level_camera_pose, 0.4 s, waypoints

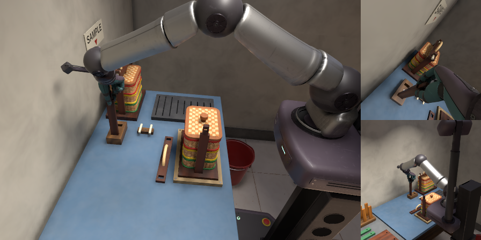R -226 513 720, 0 100 0, -3 0 100, 7, tips 15 36 126, 22 59 125, 3 57 125, -10 40 66, -21 39 60. Base. Camera 717, 4 63 77, 100 -6 0
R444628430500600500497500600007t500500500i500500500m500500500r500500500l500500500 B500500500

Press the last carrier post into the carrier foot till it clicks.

R445615430500600500497500600000t500515496i499493497m501493497
